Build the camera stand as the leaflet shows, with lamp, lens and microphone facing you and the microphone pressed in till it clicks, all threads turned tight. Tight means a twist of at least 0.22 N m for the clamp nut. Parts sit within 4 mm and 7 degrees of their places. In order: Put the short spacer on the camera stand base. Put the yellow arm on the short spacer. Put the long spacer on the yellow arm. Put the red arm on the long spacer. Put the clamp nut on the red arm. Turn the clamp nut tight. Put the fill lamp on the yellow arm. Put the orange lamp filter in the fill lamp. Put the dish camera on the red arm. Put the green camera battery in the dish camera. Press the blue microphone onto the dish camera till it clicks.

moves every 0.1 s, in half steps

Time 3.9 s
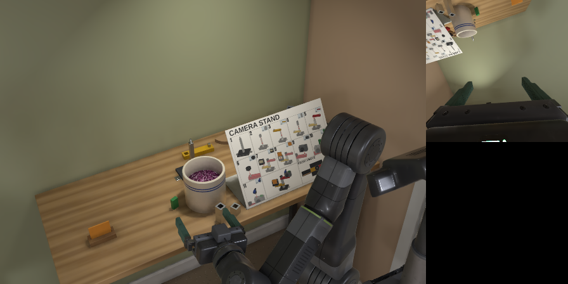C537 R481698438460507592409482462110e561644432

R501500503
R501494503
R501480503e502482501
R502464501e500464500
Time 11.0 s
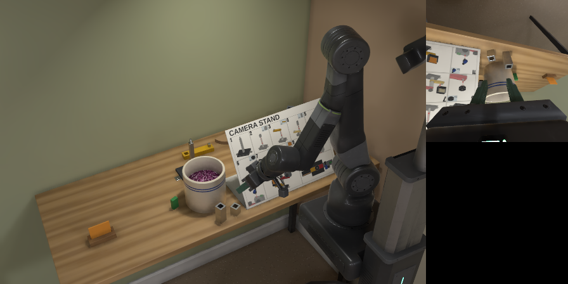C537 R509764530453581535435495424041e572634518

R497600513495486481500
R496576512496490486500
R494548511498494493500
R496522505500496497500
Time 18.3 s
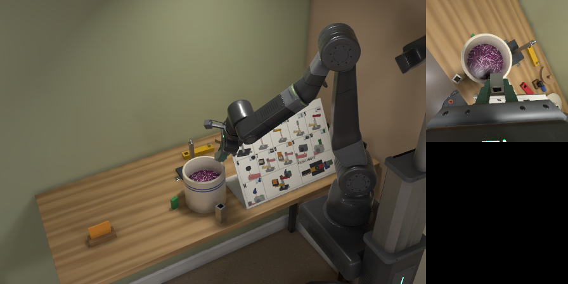C537 R491749560470591528503472596027e573634523

R484494518485534506500
R486494517485534506500
R486494517484534508500
R486492517485534506500
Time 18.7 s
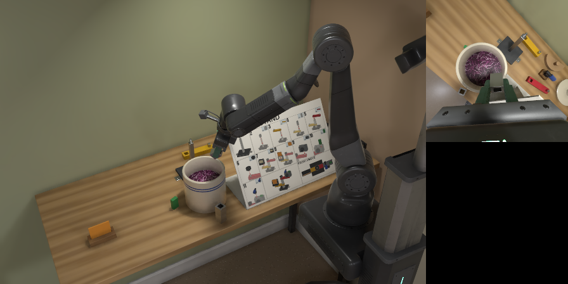C537 R488748563472593524529484594027e569635524

R488492518485534506500
R488492518485534506500
R488492518485534506500
R491492518483534505500
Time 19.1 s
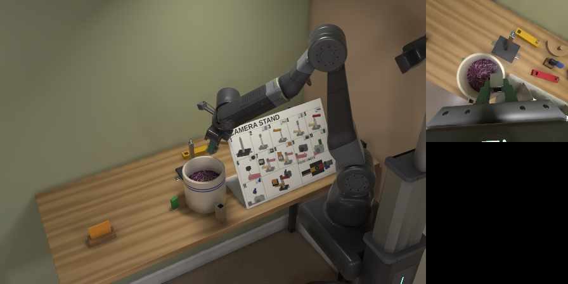C537 R484747567474594521553496585027e567635526

R491492518483534505500
R491494518485534506500
R491494518485534506500
R491494518483534505500
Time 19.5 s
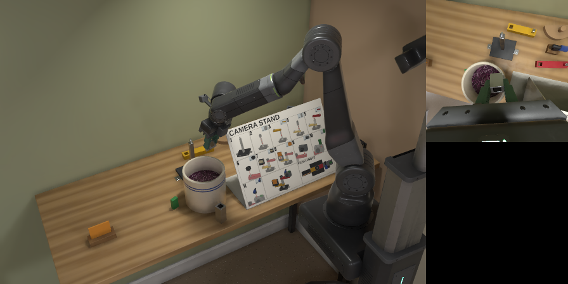C537 R482746571475596515573508568027e564636529

R491494518483534505500
R491494518483534505500
R492496519483534505500
R492496519483534505500
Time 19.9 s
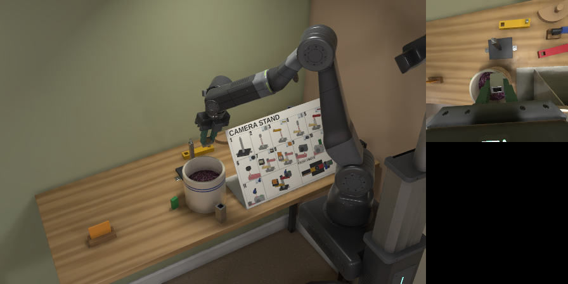C537 R480745575475596510586517548027e561638532

R491496518483534505500
R489498520483534505500
R489498520483534505500
R489498520483534505500
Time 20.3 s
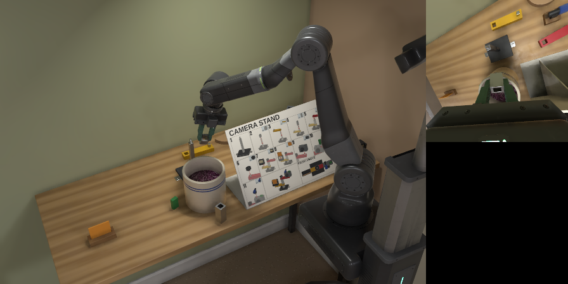C537 R477745579474597504595524521027e558639535

R491500518482534504500
R491502518483534502500
R489500520483534502500
R489502520482534504500
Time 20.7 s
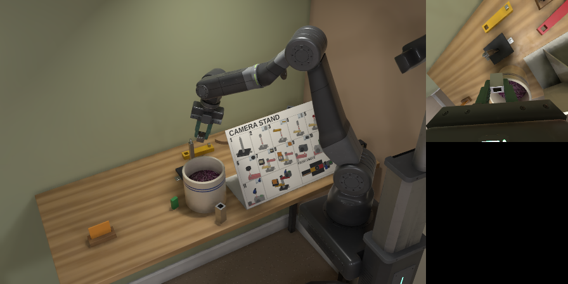C537 R474745583473596499596527493027e555641539

R489502520482534504500
R491502518480532502500
R489502517480532502500
R488500518482534504500
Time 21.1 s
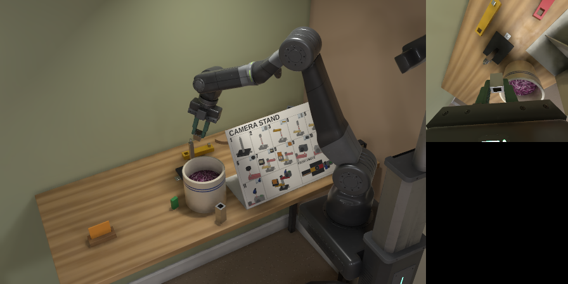C537 R471746587470595492590525465027e552644543

R489500517482534504500
R490500515479532504500
R492500517480532502500
R491498518480532502500
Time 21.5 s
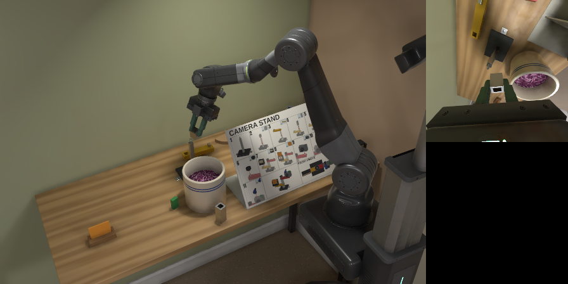C537 R468747592465593486576519437027e550646548

R489498517480532502500
R489498517479532504500
R490500515478530503500
R490502515480528502500
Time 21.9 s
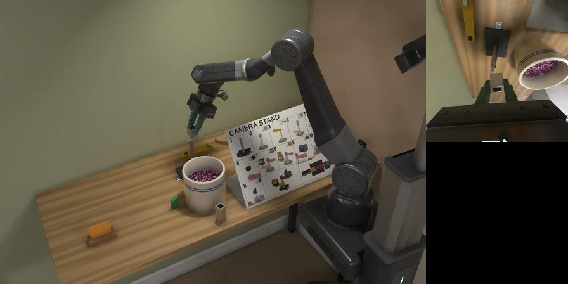C537 R465747596459589480558508419027e548648552

R493506512484524500500
R495508509489518501500
R498510506492512501500
R502508504496506502500
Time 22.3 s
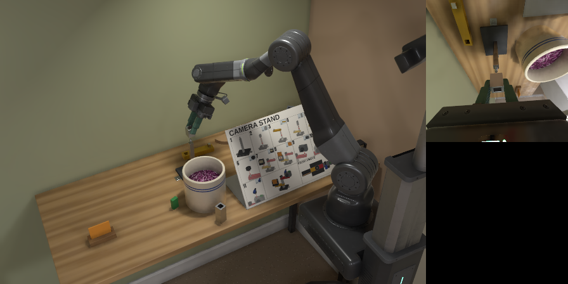C537 R463749598456587477546500411027e547650555

hold
hold
R502496497
hold
hold
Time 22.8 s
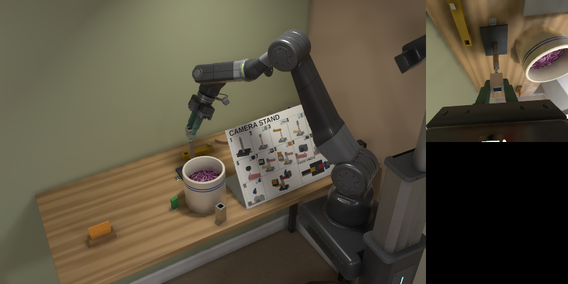C537 R463750598455587478545500411027e547650555

hold
R502496497
hold
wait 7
R501518498
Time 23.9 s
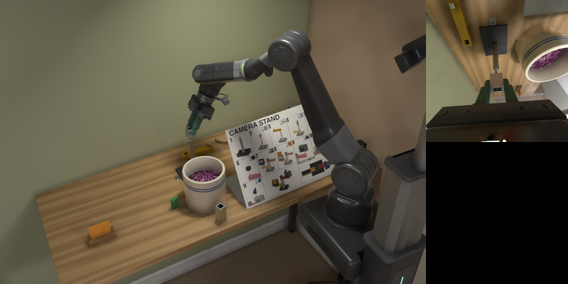C537 R463750598455587478545500411027e547650555

R501536498
R501536498
R503524500
R504516498
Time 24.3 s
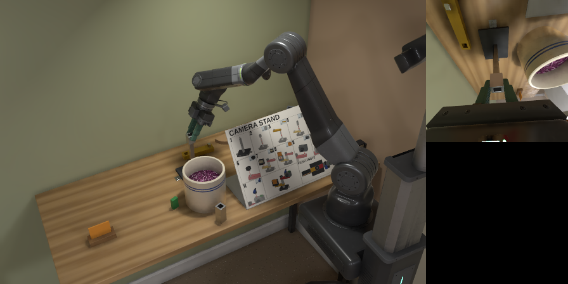C537 R463757598455587477545500411027e544652557

R503510500
R501506498
hold
hold
hold
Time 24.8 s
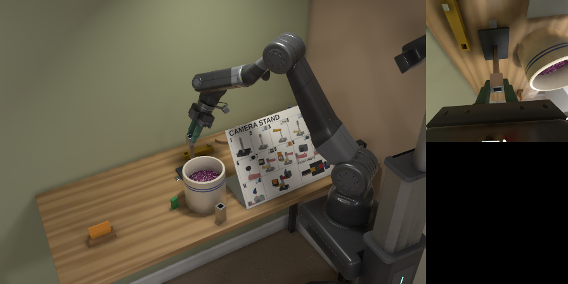C537 R463759598455587478545500411027e543653557

R503522500
R503548500
R503568500
R503574500
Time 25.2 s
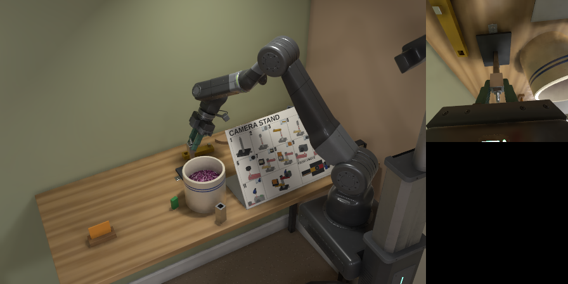C537 R463768598456587477545500411027e540657560

R504578498
R504578498
R503574500
R503564500
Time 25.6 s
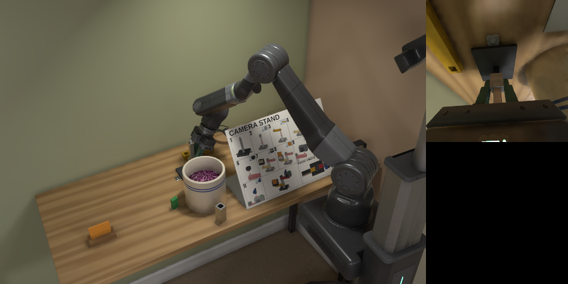C537 R463787598455587477545500411027e533665565

R504544498
R504526498
R503512500
hold
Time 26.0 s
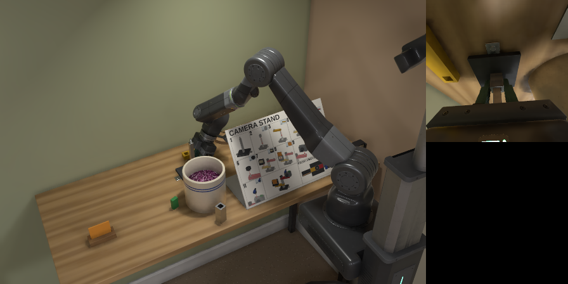C537 R463793598455587477545500411027e530669567

hold
R503498500501500498514
hold
R503498500500500500500
